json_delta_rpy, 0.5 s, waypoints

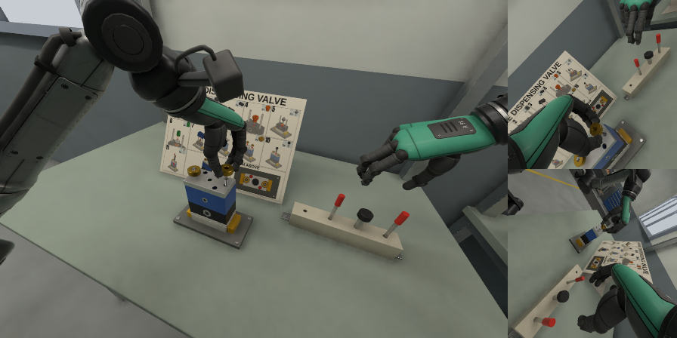R 377 -354 182, 25 -10 -96, 44 90 2, 64, tips 15 7 124, 23 86 125, 7 86 125, -10 40 66, -22 39 59. L 471 -59 186, 0 0 -100, -62 78 -1, 18, tips 14 -27 125, 24 -60 127, 6 -60 125, -11 -43 56, -22 -42 51. Base. Head -16 22. Camera 206 -26 375, 77 -25 -59, -26 -96 7

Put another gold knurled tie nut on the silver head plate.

{"right": {"position": {"x": 0.0, "y": 0.1, "z": -0.9}, "thumb": {"thumb_x": -0.3, "thumb_y": -0.6, "thumb_z": 0.0}, "index": {"index_x": 0.0, "index_y": -0.2, "index_z": 0.0}, "middle": {"middle_x": 0.0, "middle_y": 0.6, "middle_z": -0.1}, "ring": {"ring_x": -0.3, "ring_y": -0.9, "ring_z": -0.5}, "little": {"little_x": 0.2, "little_y": 0.0, "little_z": 0.0}}, "left": {"position": {"x": 0.0, "y": 0.0, "z": -8.0}, "grip": 0.04, "thumb": {"thumb_x": 1.9, "thumb_y": -16.0, "thumb_z": -4.2}, "index": {"index_x": -1.7, "index_y": 11.3, "index_z": -3.9}, "middle": {"middle_x": -0.3, "middle_y": 5.6, "middle_z": -2.5}, "ring": {"ring_x": 0.2, "ring_y": 0.1, "ring_z": 0.2}, "little": {"little_x": 0.4, "little_y": 0.0, "little_z": -0.1}}, "base": {"forward": 0.2, "left": 0.2, "turn_left": 0.0}}
